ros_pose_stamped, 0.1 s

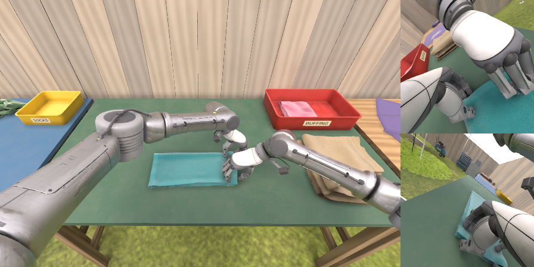R 552 -135 19, 0 14 -99, 0 99 14, 28, tips 15 30 134, 25 74 135, 7 73 135, -12 72 131. L 664 -137 19, 0 14 -99, 0 99 14, 29, tips 15 -28 134, 25 -74 135, 6 -72 135, -12 -72 132. Base. Head 0 43. Camera 138 -2 646, 73 0 -68, 0 -100 0
right_pose: {position: {x: 0.5524, y: -0.1348, z: 0.0191}, orientation: {x: -0.001, y: 0.998, z: 0.071, w: 0.002}}
right_gripper: {position: 0.0278}
right_thumb: {thumb_x: 0.0152, thumb_y: 0.0298, thumb_z: 0.1340}
right_index: {index_x: 0.0253, index_y: 0.0743, index_z: 0.1352}
right_middle: {middle_x: 0.0070, middle_y: 0.0732, middle_z: 0.1353}
right_ring: {ring_x: -0.0115, ring_y: 0.0717, ring_z: 0.1309}
left_pose: {position: {x: 0.6637, y: -0.1371, z: 0.0185}, orientation: {x: 0.002, y: 0.998, z: 0.069, w: 0.000}}
left_gripper: {position: 0.0289}
left_thumb: {thumb_x: 0.0148, thumb_y: -0.0280, thumb_z: 0.1342}
left_index: {index_x: 0.0250, index_y: -0.0741, index_z: 0.1350}
left_middle: {middle_x: 0.0065, middle_y: -0.0722, middle_z: 0.1354}
left_ring: {ring_x: -0.0116, ring_y: -0.0721, ring_z: 0.1316}
base: {forward: 0.0000, left: 0.0000, turn_left: 0.000}
head: {pan: 0.001, tilt: 0.750}

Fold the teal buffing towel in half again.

right_pose: {position: {x: 0.5523, y: -0.1324, z: 0.0172}, orientation: {x: -0.001, y: 0.996, z: 0.084, w: 0.002}}
right_gripper: {position: 0.0216}
right_thumb: {thumb_x: 0.0152, thumb_y: 0.0328, thumb_z: 0.1340}
right_index: {index_x: 0.0253, index_y: 0.0703, index_z: 0.1352}
right_middle: {middle_x: 0.0070, middle_y: 0.0682, middle_z: 0.1353}
right_ring: {ring_x: -0.0115, ring_y: 0.0677, ring_z: 0.1309}
left_pose: {position: {x: 0.6630, y: -0.1329, z: 0.0153}, orientation: {x: 0.002, y: 0.997, z: 0.083, w: 0.000}}
left_gripper: {position: 0.0213}
left_thumb: {thumb_x: 0.0156, thumb_y: -0.0316, thumb_z: 0.1342}
left_index: {index_x: 0.0250, index_y: -0.0701, index_z: 0.1350}
left_middle: {middle_x: 0.0065, middle_y: -0.0672, middle_z: 0.1354}
left_ring: {ring_x: -0.0116, ring_y: -0.0661, ring_z: 0.1316}
base: {forward: 0.0001, left: -0.0001, turn_left: 0.000}
head: {pan: 0.003, tilt: 0.750}
